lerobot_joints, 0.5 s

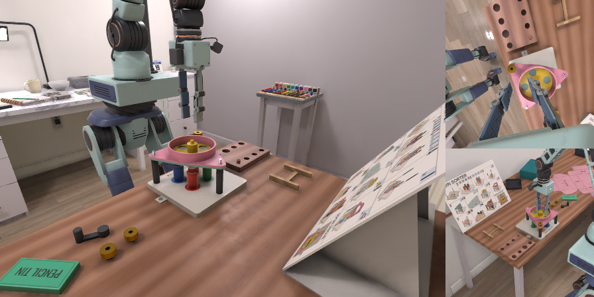R joints -4 16 -13 125 6 39 -100, 403 -50 970, 0 1 -100, 100 -5 0, 43. Torso joints 389. Base. Camera 895 -495 1153, -59 70 -40, 76 65 2
{"j1.pos": -3.6, "j2.pos": 16.2, "j3.pos": -12.8, "j4.pos": 125.3, "j5.pos": 6.2, "j6.pos": 39.0, "j7.pos": -100.4, "grip.pos": 31, "t1.pos": 389.0, "forward.pos": 0.0, "left.pos": 0.0, "turn_left.pos": 0.0}

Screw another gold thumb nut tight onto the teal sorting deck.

{"j1.pos": 12.2, "j2.pos": 29.5, "j3.pos": -12.4, "j4.pos": 111.2, "j5.pos": 9.7, "j6.pos": 40.3, "j7.pos": -117.3, "grip.pos": 31, "t1.pos": 388.9, "forward.pos": 0.0, "left.pos": 0.0, "turn_left.pos": 0.0}
